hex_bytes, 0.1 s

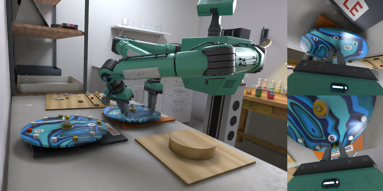R 58 240 952, 0 100 0, -43 0 90, 25. L -63 240 836, 27 84 46, -87 0 50, 13. Base. Camera 292, 2 19 98, 100 -8 0

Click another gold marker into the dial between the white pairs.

8028007F7800800800BE6800800800800800800E26800800800
